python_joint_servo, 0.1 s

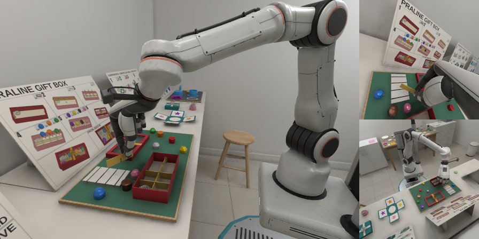R joints -40 13 98 -61 69 65, 592 293 89, 3 -1 -100, 91 -42 4, 0, tips 21 60 175, 23 76 178, 9 64 89, -14 60 80, -31 60 73. Torso joints 323. Base. Camera 280 673 358, 34 -88 -33, -93 -37 3
arm.servo_j([-0.701, 0.220, 1.703, -1.063, 1.203, 1.137])
arm.gripper.move(0.000)
arm.move_thumb(0.021, 0.060, 0.175)
arm.move_index(0.023, 0.076, 0.178)
arm.move_middle(0.009, 0.064, 0.089)
arm.move_ring(-0.014, 0.060, 0.080)
arm.move_little(-0.031, 0.060, 0.073)
torso.move(0.323)
base.move(0.000, 0.000, 0.000)

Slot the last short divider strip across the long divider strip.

arm.servo_j([-0.736, 0.228, 1.692, -1.126, 1.366, 1.224])
arm.move_thumb(0.025, 0.092, 0.160)
arm.move_index(0.030, 0.042, 0.160)
arm.move_ring(-0.015, 0.060, 0.080)
arm.move_little(-0.030, 0.059, 0.073)
